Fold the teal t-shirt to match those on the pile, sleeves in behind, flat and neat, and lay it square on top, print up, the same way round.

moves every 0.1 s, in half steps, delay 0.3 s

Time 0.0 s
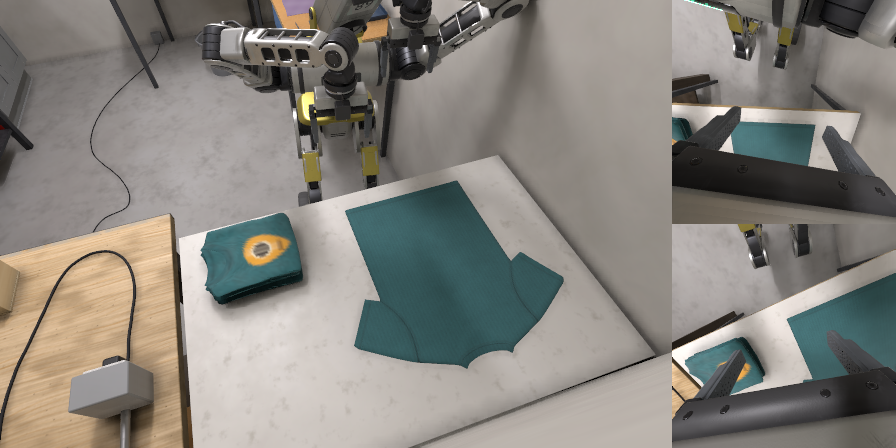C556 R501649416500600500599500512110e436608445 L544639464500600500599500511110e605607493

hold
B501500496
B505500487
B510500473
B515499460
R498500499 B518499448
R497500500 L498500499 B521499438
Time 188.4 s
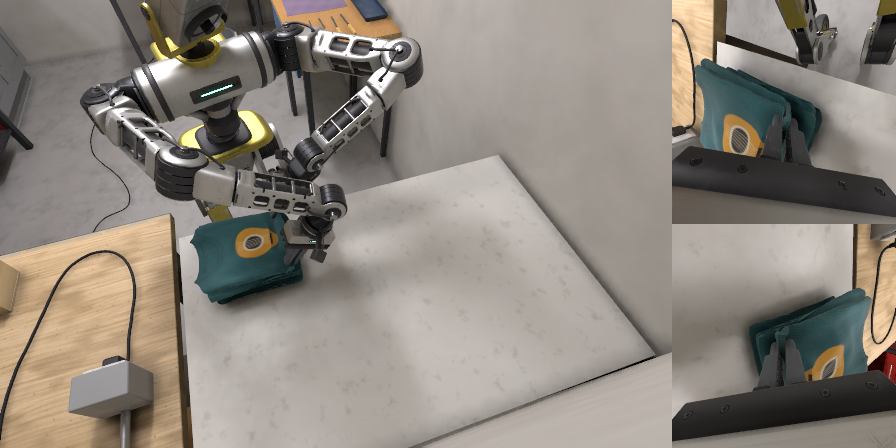C556 R468694356449585483420447473007e428621364 L455694391450585483580553527007e536617439

hold
R500502500500500500513 L500500500500500500513
hold
R500500500
hold
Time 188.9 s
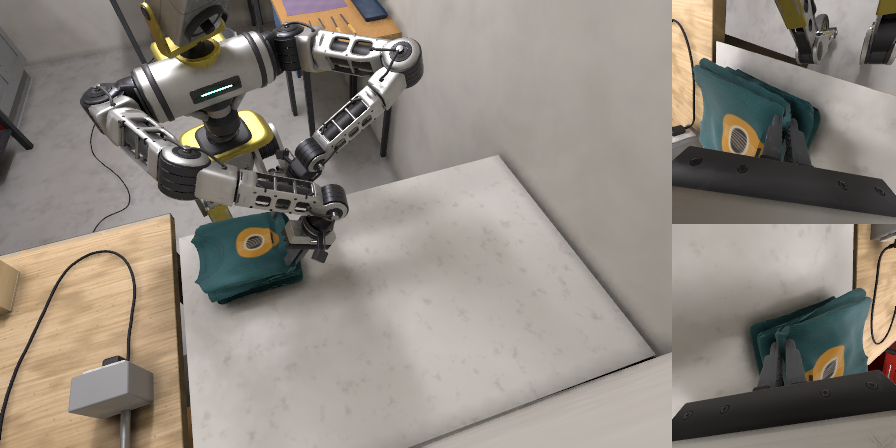C556 R468694356449585483420447473020e428621364 L456694391450585483580553527010e536617439

R501498498501498498504 L500500500500500500504
R504498501 L503500503
R507498501500500500503 L507498504500498500503
R510500504500500500500 L510498504
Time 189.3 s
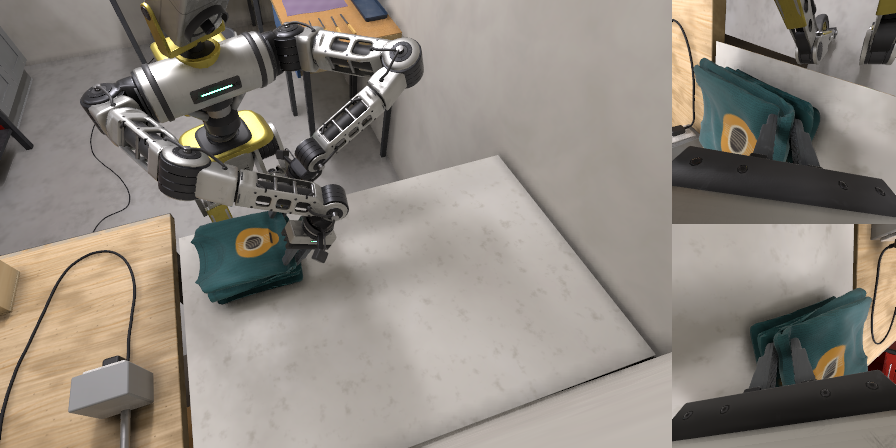C556 R468694356450585483420447472024e428621364 L456694391450585483580553527024e536617439

R512500505500500500503 L511498502500500500503
R513498503501500498500 L513498503
R515496505500500497503 L517498504501500498503
R516496506501500496500 L519496506501502496500
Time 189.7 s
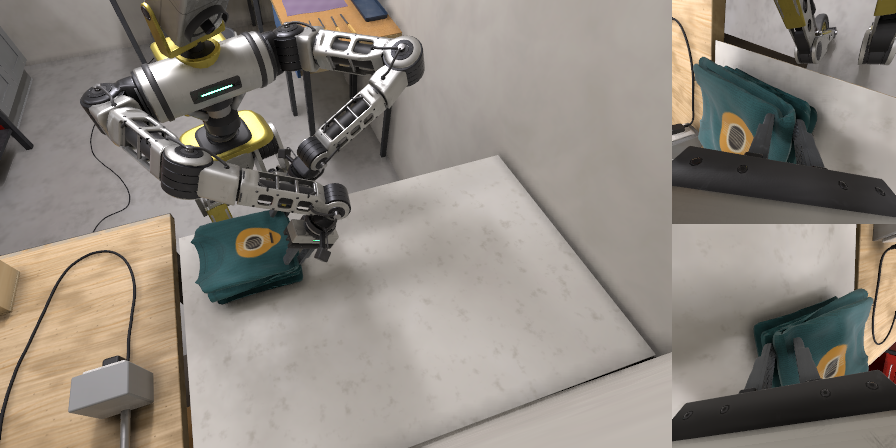C556 R470694357450585483420447472030e430622366 L457694392450585483580553528030e537617441

R519494506501500496503 L519494506502500494503
R519492506502500494500 L519492506502500494500
R520490507502500491504 L519490506502500494504
R519486506502502491500 L520486507502502491500
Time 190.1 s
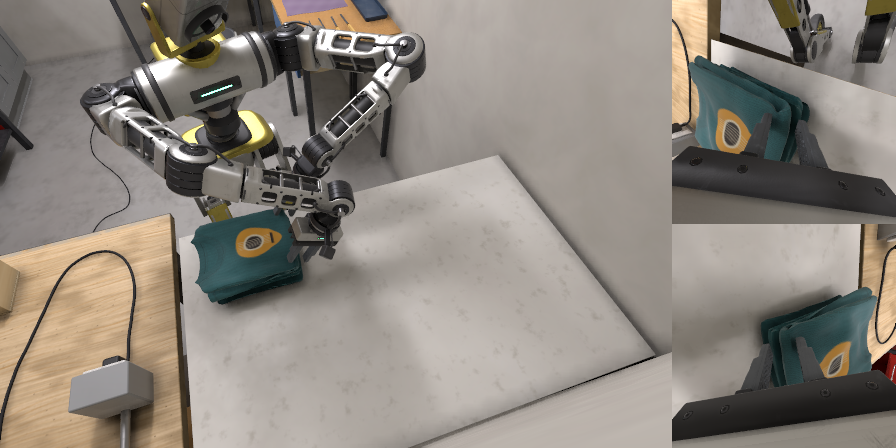C556 R473693358452586484419449471036e431622368 L461693393452586484581551528036e538616444

R517484504502502491505 L520482507502502491505
R517480504504502493500 L517478504502502491500
R515474505504500493507 L515476505505502491507
R510470504504500490500 L512472505505502491500
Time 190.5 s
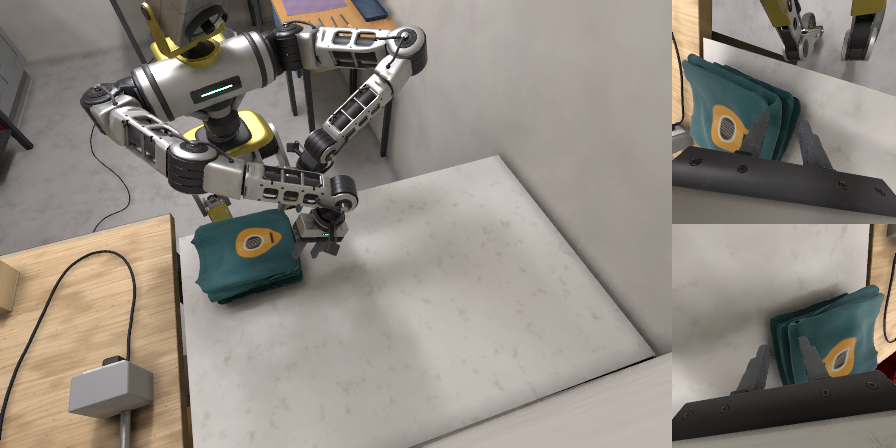C556 R477690359457589486415455471045e432621368 L466690395457589485584546528045e539613447

R506476502502502491500e489476491 L509476502501500493500
R503488500e498486499 L503488500
L501498498501500498500
hold
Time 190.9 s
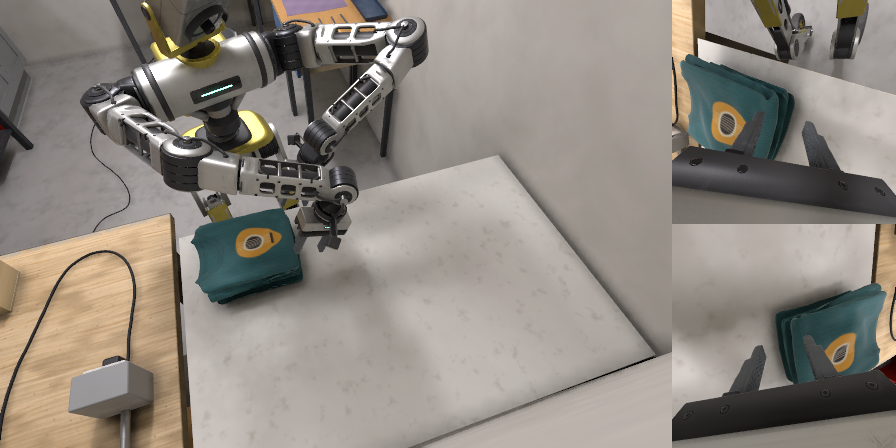C556 R480685360463592488413461471052e430617367 L468685395462592488587540528052e539609448

L500500500
hold
R500500500500500500504 L500498500500500500504
R500494500 L500494500
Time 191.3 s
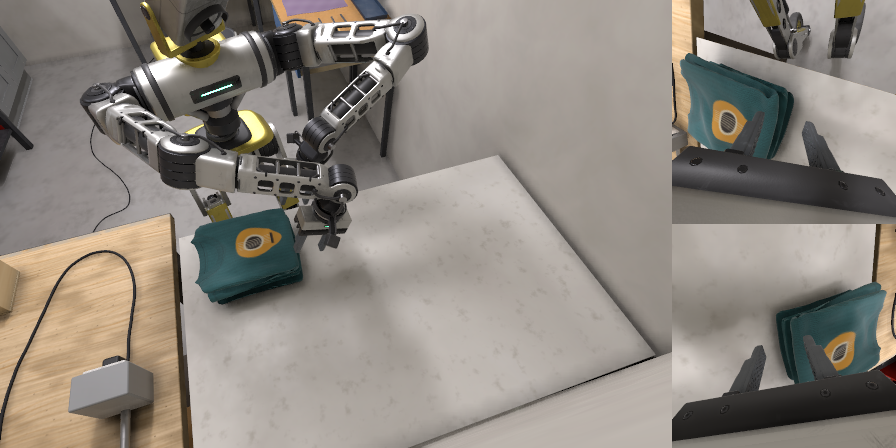C556 R480684360463592488412461471052e430617367 L468684395463592488587539529052e539608448

R498488499500500500505 L500488500498500499505
R497482500 L497482500
R497478500500500497507 L497478500501502498507
R496474499 L497474500503502497500e494480498
R494470498503502497508 L497470497501500496508e491474498
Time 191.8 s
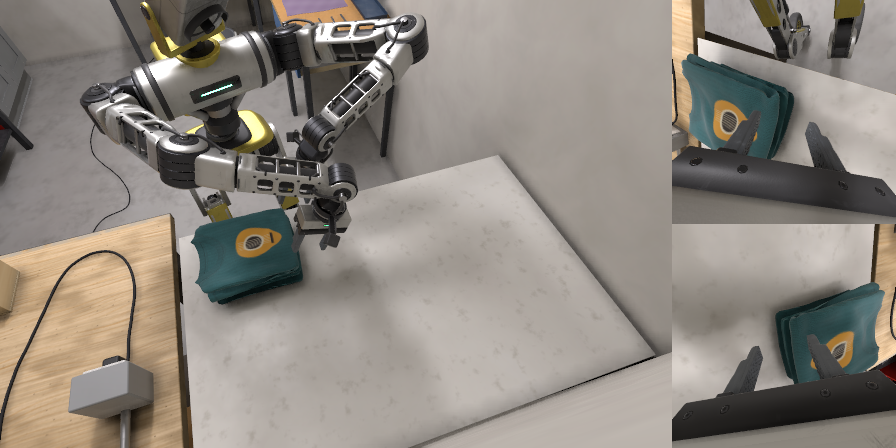C556 R480683360463592488412461471061e430615366 L468683395463592488588539528061e538607448

R494466498503502497500 L494466498501500496500e491476498
R491462498501502496509 L491464498501502496508e491478495
R490460496501502496500 L491460498501502496500e491478495
R487458497501500496508 L490458496501502496509e488474495
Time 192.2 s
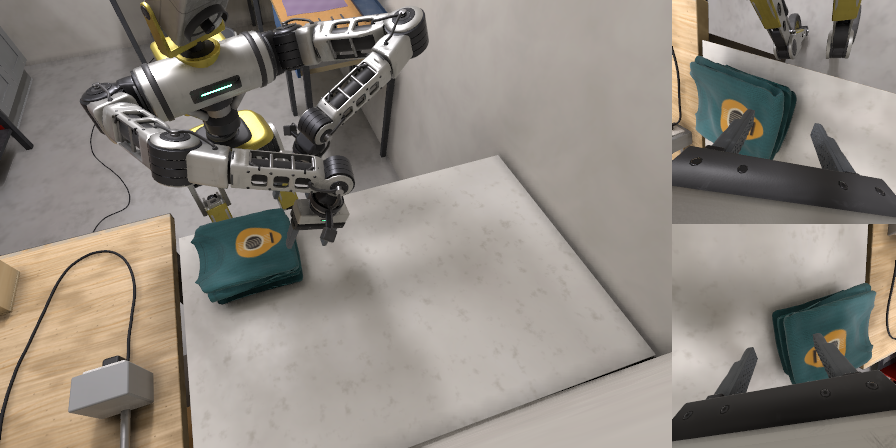C556 R479677360465593489411463472076e427611364 L468677395465593489589537528076e537603448

R485456495502500494500 L485456495501500496500
R481456494502500494507 L481456494502500494507
R477458493502502494500 L478458494502500494500
R477460493502502494506e465468485 L477460493502502494506
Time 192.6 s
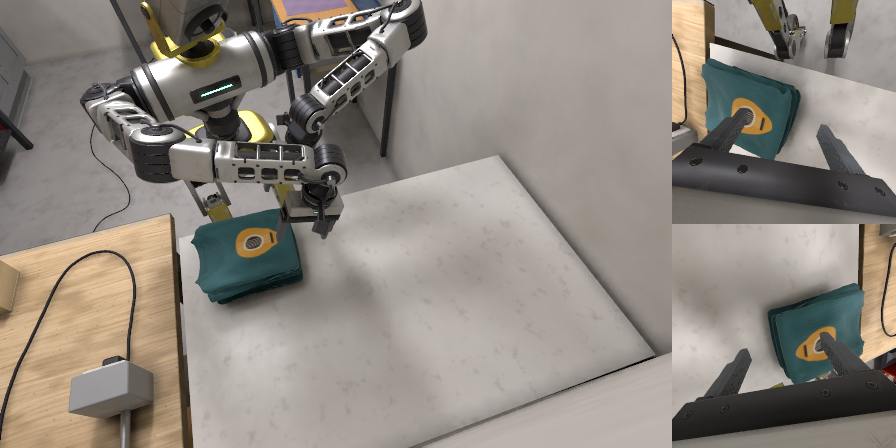C556 R477668359468594490410467472093e422605361 L466668395468594490590533527093e534597447

R478462492 L478462492
R480466493501500496504 L480466493501500496504
R483472496 L483472496501500496500
R485476495503500497500 L484478497
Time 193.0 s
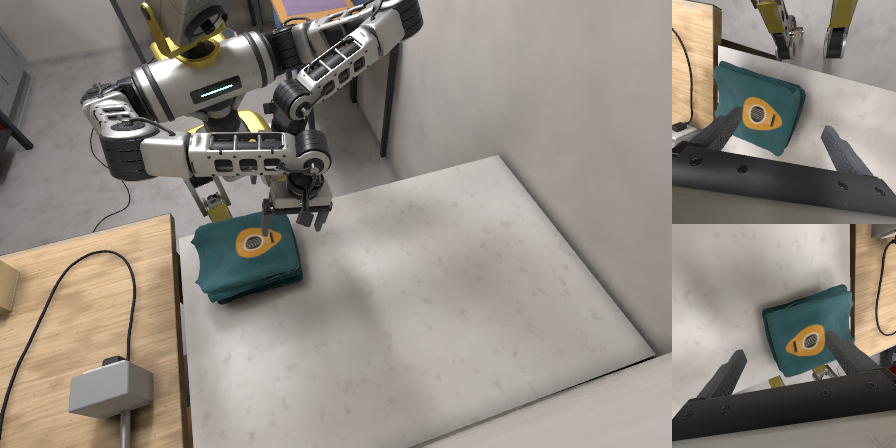C556 R472659357473596491408471472106e414599358 L461659393473596491592529527106e530591443

R491488498501500498500 L491486498501500498500
hold
R500500500
hold
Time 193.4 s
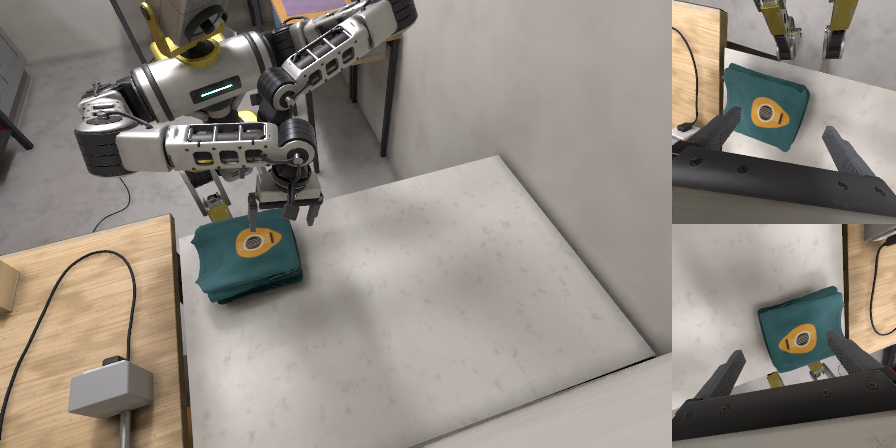C556 R468653356475597493408474472110e410597356 L457653392475596492592526528110e527588441

hold
hold
hold
R501500498 L501502498
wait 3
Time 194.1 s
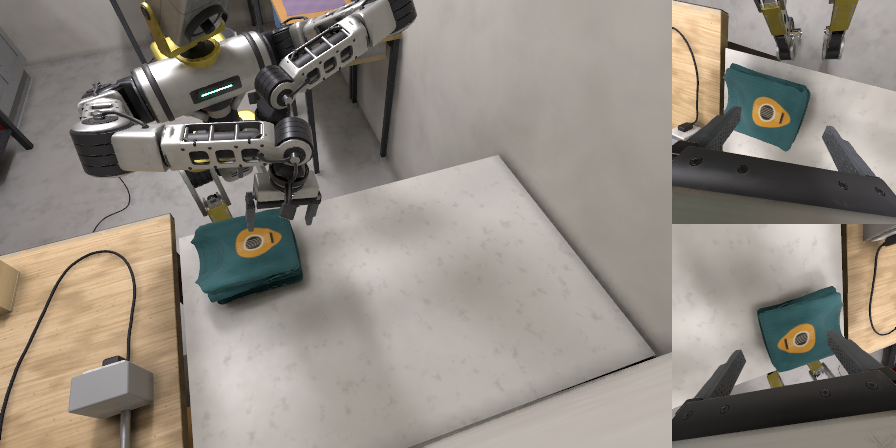C556 R468653356475597492408474472110e410597356 L457653392475597492593526528110e527588441

hold
hold
hold
hold
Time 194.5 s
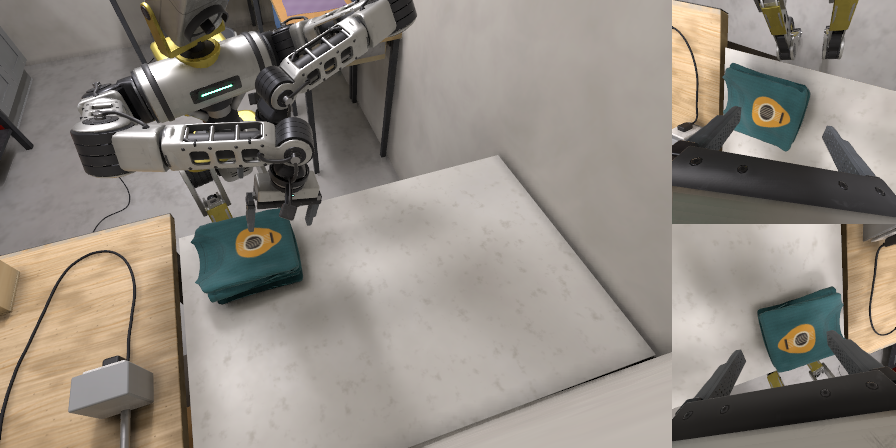C556 R468653356475597492408474472110e410597356 L458653392475597492593526528110e527588441

hold
hold
hold
hold
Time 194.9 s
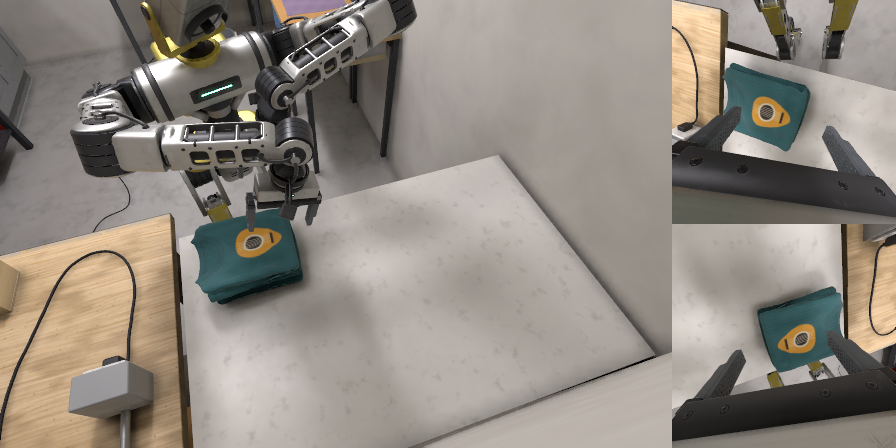C556 R468653356475597492408474472110e410597356 L458653392475597492593526528110e527588441

done
